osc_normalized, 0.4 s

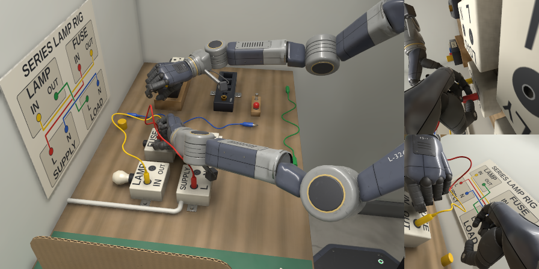R 733 -194 119, 69 25 -68, 33 73 60, 15, tips 17 26 106, 17 68 108, 6 44 74, -10 40 67, -21 39 60. L 701 -91 52, 83 -18 -53, 20 98 -2, 0, tips 14 -38 105, 18 -60 107, 6 -45 63, -10 -43 56, -22 -42 51. Base. Camera 467 650 698, 11 -77 -63, -99 -13 -1

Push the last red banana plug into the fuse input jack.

[0.003, -0.002, -0.003, 0.000, 0.000, 0.000, 0.68, 0.000, 0.000, 0.000, 0.000, 0.000, 0.000, 0.000, 0.000, 0.000, 0.000, 0.000, 0.000, 0.000, 0.000, 0.000, 0.015, 0.014, 0.073, -0.025, -0.012, 0.002, 1.00, -0.049, 0.165, 0.115, -0.033, -0.163, 0.114, 0.000, 0.000, 0.000, 0.000, 0.000, 0.000, 0.000, 0.000, 0.000, 0.000, 0.000, 0.000]
